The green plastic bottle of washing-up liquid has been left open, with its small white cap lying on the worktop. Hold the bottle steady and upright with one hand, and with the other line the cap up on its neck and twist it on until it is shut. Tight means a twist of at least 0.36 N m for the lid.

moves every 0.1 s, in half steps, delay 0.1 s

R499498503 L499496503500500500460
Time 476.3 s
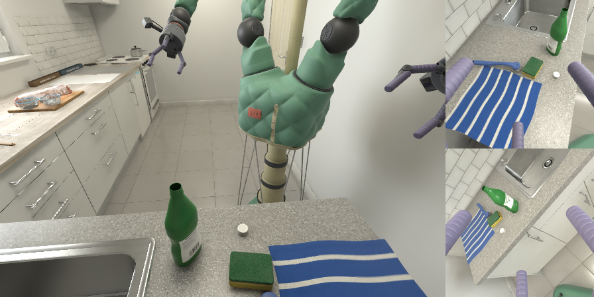C532 R451531431487549414405517524102e501438527 L579534330420545461443460572102e626441411

R502500499500496504500 L498500504501502497460
R503504493501492509500 L494504506502506496460
R507512480501482521500 L486514508504514491500
R507522465503470533500 L477524512507524484463
R510534446505456551500 L465538516509534476500
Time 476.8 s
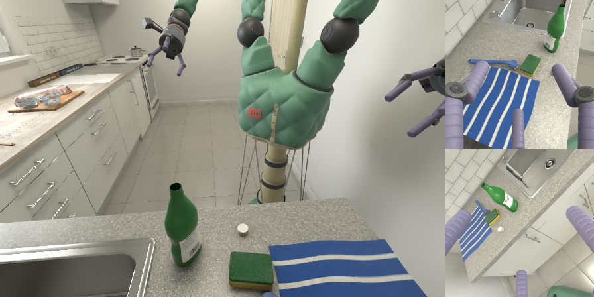C532 R452532429489548413402511519102e500439526 L578536330419548465445461574064e626441410

R514544429505442567500 L456548519509544469500
R518552417504432577500 L448558522508552463500
R520556412502426585500 L444564524508556458500
R520558409498422587500 L441568526503560454500
R519560407495420589500 L441572526499560452500
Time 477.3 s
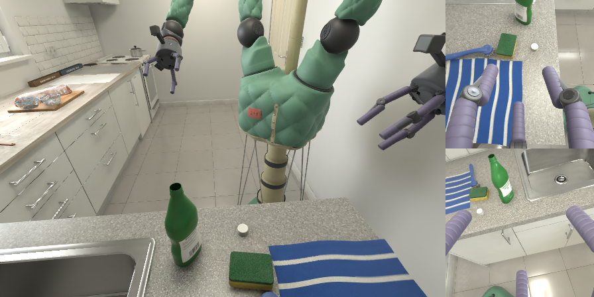C532 R455543412505549413414458472102e487449513 L567549334428570497465468588055e621446399

R519560407493420590500 L438574525492562451500
R519560407490420589500 L437576523486564453500
R521560406488420589500 L433578524480568454500
R519560407485418588500 L433580524473570455500
R519560407481418586500 L428582524467572457500
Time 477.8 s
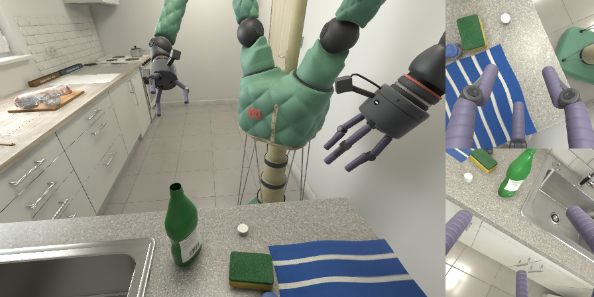C532 R458555394520552417471422445102e480460500 L555563338455588515496481598055e611451390

R519560407478418585500 L427582522460572461500
R519560407476418584500 L423584523456576465500
R519560407475416583500 L419586520451578473500
R518560408474416581500 L417588521451582480500
R519560410471418577500 L415588518448584487500
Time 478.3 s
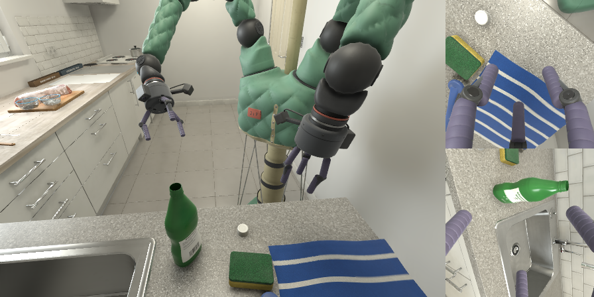C532 R462569373537557426555423468102e473478477 L538583342487599501550505587055e590459384

R519560410470422571500 L415588518451582492500
R520560409472428563500 L412588520454578497500
R518556413476440554500 L416584522462568502500
R516550421481452542500 L423576523470556504500
R512538437485468530500 L440560520479540503500
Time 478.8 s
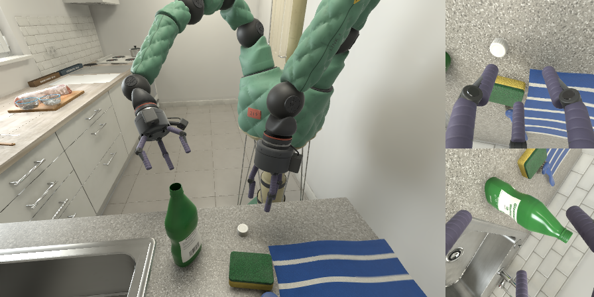C532 R465580356545562436586451513102e473492462 L522599345486597480584523549055e578468384

R508526455492480518500 L460544515488524503500
R507516473 L475526508494512501500
R504506486498496504500
R502500496498500501500 L497502502498502501500
L501498502
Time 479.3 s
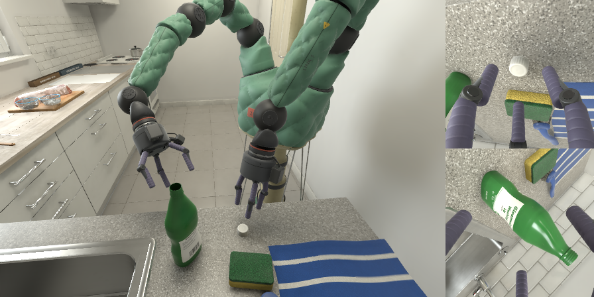C532 R467585348546564438588461526102e474502453 L515607347481595476590527535055e572477385

R500496504
hold
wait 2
R500496504 L502496503
R500494504 L503494505
hold
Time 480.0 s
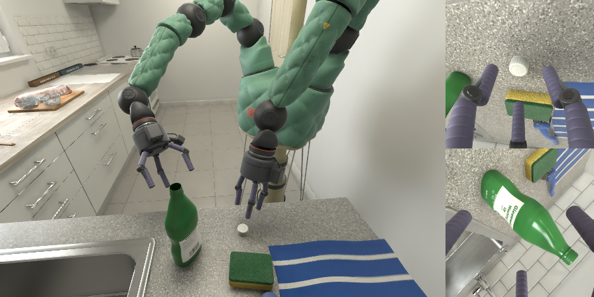C532 R467585348546564438589461526102e474502453 L515607347481595475590527535055e572478386

hold
hold
hold
R501500497 L498500501501500497500
R503504489 L496504498504500495500
R504512475 L495510491511500491500
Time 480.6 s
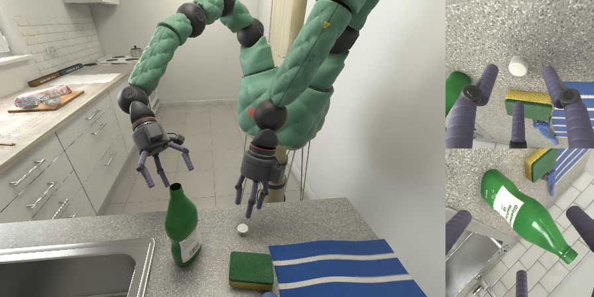C532 R467585348546564438589461526102e474502453 L515607347481595476590527535055e572477386

R505522462500502500500 L492516486516500488500
R510532450 L491524480522500482500
R515538442 L488528479525500480500
R522542443 L486532480527500479500
R527544447 L486532485527500482500
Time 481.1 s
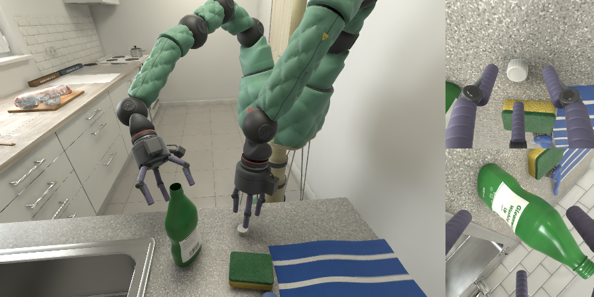C532 R468591338546564438589461525102e476510447 L513612343492599488592512537055e566481378

R531542454 L489532490520500486500
R531538458 L492532495513500490500
R529532467 L496528498
R522526475 L498524501503500498500
R516518484 L499518503
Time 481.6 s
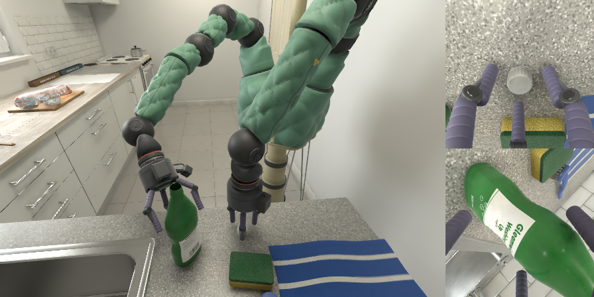C532 R474600329546564438589461525102e480522439 L511619341500600500592500538055e560491374

R509508492 L499512503
R505502497
L501500502
hold
hold
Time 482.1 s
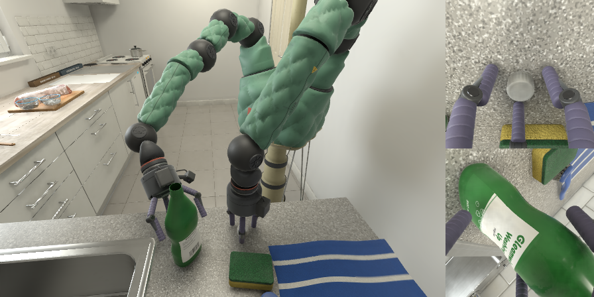C532 R475602327545564438589461525102e482527437 L511621341500600501592500538055e559494374

hold
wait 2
R501496506
R502494508
hold
hold
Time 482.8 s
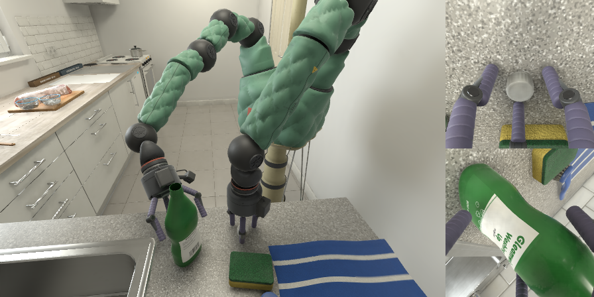C532 R475602327545564438589461525102e482526437 L511621341500600500592500538055e559494374

hold
hold
R502496503500500500478 L501496502500500500460
L501496502500500500460
L501496502500500500460
hold
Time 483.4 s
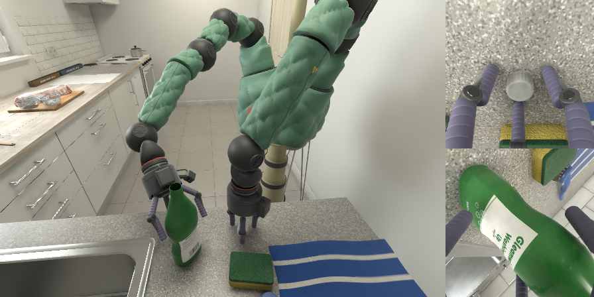C532 R475602327545564438589461525095e482526437 L511621341500600501592500538055e559494374

hold
L499496503499500498460
L500496504499500498470
hold
L500492504
